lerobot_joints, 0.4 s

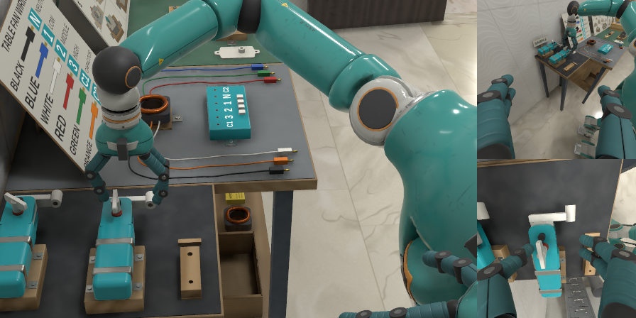R joints 62 103 -33 106 -77 89 50, 437 -437 103, 0 1 -100, -91 40 0, 70, tips 0 -44 144, 12 43 145, -12 44 145. L joints 72 56 21 144 -73 89 -68, 330 107 328, 32 -83 -46, -94 -34 -5, 126, tips 0 75 145, 12 -74 147, -12 -74 147. Torso joints 401. Base. Camera 726 516 907, -37 -71 -60, -89 46 0
{"right_j1.pos": 61.9, "right_j2.pos": 102.7, "right_j3.pos": -33.4, "right_j4.pos": 106.3, "right_j5.pos": -77.4, "right_j6.pos": 89.0, "right_j7.pos": 50.3, "right_grip.pos": 56, "right_thumb_x.pos": 0.0, "right_thumb_y.pos": -44.2, "right_thumb_z.pos": 144.1, "right_index_x.pos": 11.5, "right_index_y.pos": 43.2, "right_index_z.pos": 145.4, "right_middle_x.pos": -11.5, "right_middle_y.pos": 43.5, "right_middle_z.pos": 145.3, "left_j1.pos": 71.8, "left_j2.pos": 55.7, "left_j3.pos": 20.6, "left_j4.pos": 143.7, "left_j5.pos": -73.4, "left_j6.pos": 89.3, "left_j7.pos": -68.3, "left_grip.pos": 100, "left_thumb_x.pos": 0.0, "left_thumb_y.pos": 75.1, "left_thumb_z.pos": 145.4, "left_index_x.pos": 11.5, "left_index_y.pos": -74.0, "left_index_z.pos": 146.6, "left_middle_x.pos": -11.5, "left_middle_y.pos": -74.0, "left_middle_z.pos": 146.6, "t1.pos": 400.6, "forward.pos": 0.0, "left.pos": 0.0, "turn_left.pos": 0.0}

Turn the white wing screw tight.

{"right_j1.pos": 58.7, "right_j2.pos": 108.2, "right_j3.pos": -33.7, "right_j4.pos": 109.6, "right_j5.pos": -74.1, "right_j6.pos": 84.4, "right_j7.pos": 46.2, "right_grip.pos": 56, "right_thumb_x.pos": 0.0, "right_thumb_y.pos": -44.3, "right_thumb_z.pos": 144.1, "right_index_x.pos": 11.5, "right_index_y.pos": 43.1, "right_index_z.pos": 145.5, "right_middle_x.pos": -11.5, "right_middle_y.pos": 43.4, "right_middle_z.pos": 145.3, "left_j1.pos": 71.8, "left_j2.pos": 55.7, "left_j3.pos": 20.6, "left_j4.pos": 143.8, "left_j5.pos": -73.4, "left_j6.pos": 89.3, "left_j7.pos": -68.2, "left_grip.pos": 100, "left_thumb_x.pos": 0.0, "left_thumb_y.pos": 75.1, "left_thumb_z.pos": 145.4, "left_index_x.pos": 11.5, "left_index_y.pos": -74.0, "left_index_z.pos": 146.6, "left_middle_x.pos": -11.5, "left_middle_y.pos": -74.0, "left_middle_z.pos": 146.6, "t1.pos": 400.6, "forward.pos": 0.0, "left.pos": 0.0, "turn_left.pos": 0.0}
